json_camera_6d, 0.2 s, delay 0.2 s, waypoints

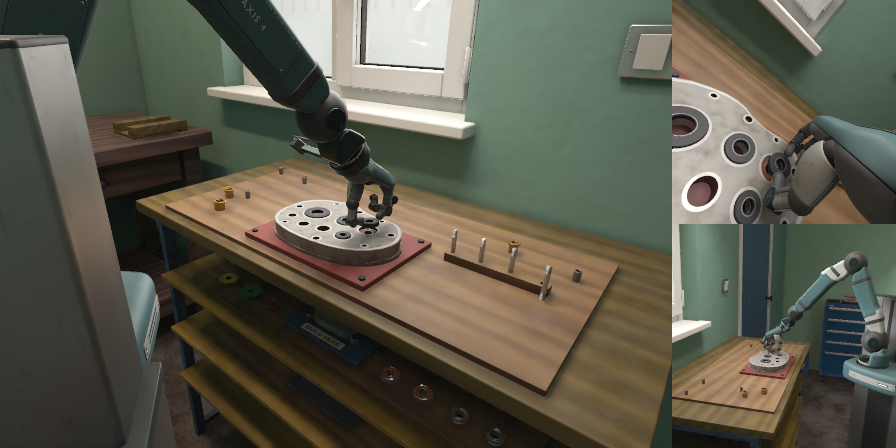R 63 1 778, -1 91 41, 82 -23 52, 17, tips 17 24 106, 17 68 108, 6 45 64. Base. Camera 385, 1 -91 -41
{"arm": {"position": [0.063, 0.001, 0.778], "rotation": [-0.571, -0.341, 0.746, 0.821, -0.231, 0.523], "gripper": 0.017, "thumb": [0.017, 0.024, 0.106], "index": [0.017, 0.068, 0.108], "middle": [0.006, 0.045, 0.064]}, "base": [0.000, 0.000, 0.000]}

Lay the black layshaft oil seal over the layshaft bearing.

{"arm": {"position": [0.060, 0.009, 0.784], "rotation": [-0.569, -0.340, 0.749, 0.823, -0.229, 0.520], "gripper": 0.002, "thumb": [0.017, 0.026, 0.105], "index": [0.018, 0.064, 0.106], "middle": [0.006, 0.044, 0.065]}, "base": [0.000, 0.000, -0.001]}
